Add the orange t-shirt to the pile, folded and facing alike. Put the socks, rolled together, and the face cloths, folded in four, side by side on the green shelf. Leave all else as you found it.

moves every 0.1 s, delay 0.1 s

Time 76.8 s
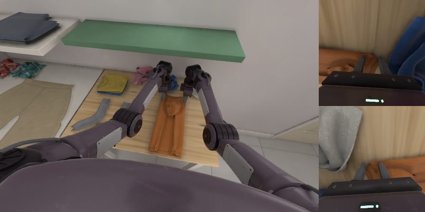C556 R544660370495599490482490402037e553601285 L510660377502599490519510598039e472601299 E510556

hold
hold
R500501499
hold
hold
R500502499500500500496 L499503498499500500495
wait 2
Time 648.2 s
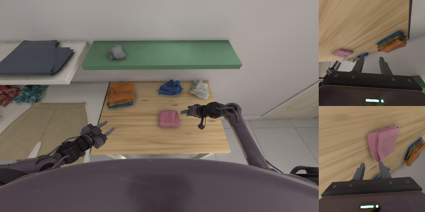C558 R543674344450580534415447500041e591619247 L435653315535558574423472558044e371552245 E500558

hold
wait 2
R499500499
hold
R500499499
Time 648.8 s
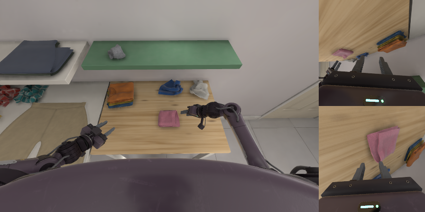C558 R543675344450580534415447500041e591619247 L435653315535558574423472558044e371552245 E500558

hold
hold
R501500498501497499496
R500500497501494498500
R499499496501493497500
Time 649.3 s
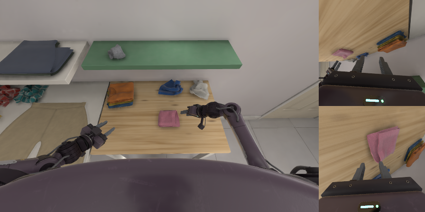C558 R543675344450580533415448498041e591619247 L435653315535558574423472558044e371552246 E500558

R499499497502492496500
R499499496502491496500
R499499495502490495500
R499499496502489495500
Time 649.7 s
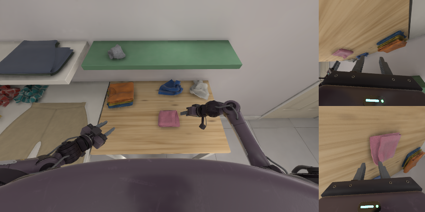C558 R542675342450582529413452486037e593618249 L435653315535558574423472558044e371552245 E500558

R499499496502488495500
R499500496502488495500
R498500495502487494500
R499499495502487493500
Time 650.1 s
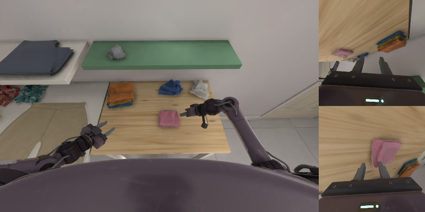C558 R541674341453585523414460469037e594616253 L435653315535558574423472558044e371552245 E500558

R499499495502486493500
R498499495502485494500e509490516
R498500495502485494500e512487517
R499500495503485493500e511487517
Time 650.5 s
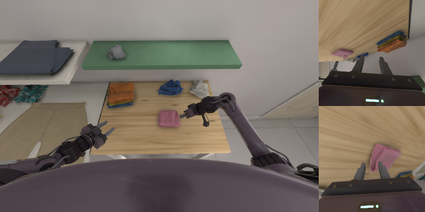C558 R540674339457589516419470450037e597613259 L435653315535558574423472558044e371552245 E500558

R498500494503485493500e508487517
R498499495502485493500e506487518
R498499495502484493500e505487519
R498500495503483493500e503488518
